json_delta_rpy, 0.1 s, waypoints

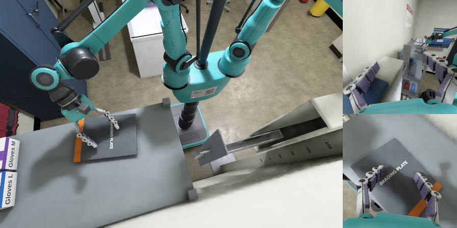R 351 -555 38, 53 31 -79, 50 -87 0, 87. L 438 241 251, 33 -94 -7, -90 -34 26, 116. Camera 569 -372 626, -37 13 -92, 26 97 3

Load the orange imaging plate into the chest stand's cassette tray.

{"right": {"position": {"x": 0.7, "y": -0.6, "z": -10.8}, "rotation": {"roll": 0.0, "pitch": 0.0, "yaw": 0.3}, "grip": 0.81}, "left": {"position": {"x": -0.1, "y": -0.4, "z": 0.1}, "rotation": {"roll": 0.0, "pitch": -0.1, "yaw": 0.0}}}
